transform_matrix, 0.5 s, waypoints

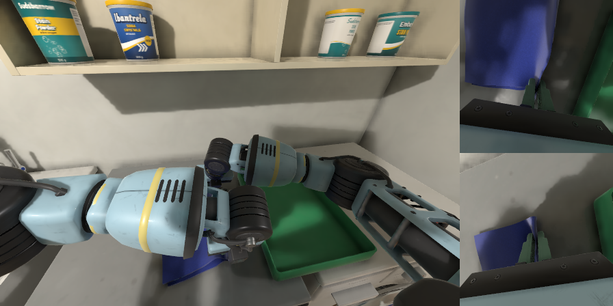R 641 -100 878, 44 7 -90, -9 -99 -12, 8. L 411 -88 879, 27 9 -96, -8 -99 -12, 8. Base. Head -18 33. Camera 207 -28 1304, 79 -26 -55, -32 -95 0
right matrix: 0.895 -0.086 0.438 0.641 -0.131 -0.989 0.073 -0.100 0.427 -0.123 -0.896 0.878; gripper: 0.008
left matrix: 0.961 -0.077 0.267 0.411 -0.105 -0.990 0.093 -0.088 0.257 -0.118 -0.959 0.879; gripper: 0.008
base: 0.000 0.000 0.000
head: -0.321 0.582

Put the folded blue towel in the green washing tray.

right matrix: 0.899 -0.095 0.428 0.644 -0.117 -0.993 0.024 -0.077 0.423 -0.072 -0.903 0.946; gripper: 0.005
left matrix: 0.963 -0.076 0.259 0.414 -0.091 -0.995 0.044 -0.065 0.254 -0.066 -0.965 0.948; gripper: 0.004
